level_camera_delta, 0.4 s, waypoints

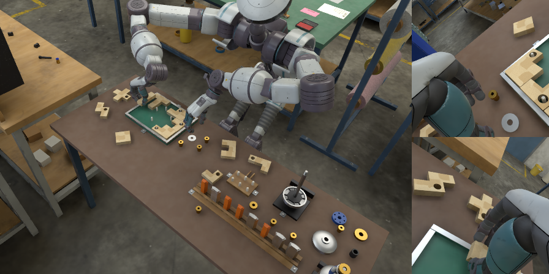R -271 1176 1329, 0 100 -1, -76 1 65, 28, tips 22 31 153, 30 80 154, 6 81 154. L 21 1128 1118, 0 100 0, 76 0 65, 49, tips 21 -23 153, 30 -92 155, 5 -92 155. Base. Camera 1243, 4 73 68, 100 -6 0

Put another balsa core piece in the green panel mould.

R502507498500500501485t502520495i499488496m500492497 L500500500500500500501t500500500i500500500m500500500 B500500500
